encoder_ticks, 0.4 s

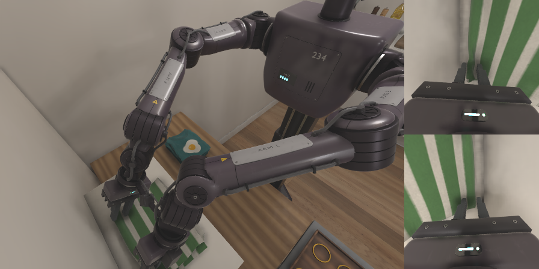R joints 97 10 -115 49 -51 -2 45, 769 -107 1172, 55 1 -84, 84 -1 55, 24. L joints 97 2 -118 43 -50 2 48, 770 60 1173, 55 -2 -83, -84 1 -55, 24. Torso joints 944. Base. Camera 712 203 1725, -42 -51 -75, -75 66 -3
3147,2157,743,2600,1471,2024,2558,24,3148,2068,701,2535,1479,2066,2591,24,944,0,0,2048

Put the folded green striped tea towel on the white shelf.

3137,2142,740,2565,1492,2025,2546,24,3135,2044,693,2482,1494,2076,2574,24,944,0,0,2048
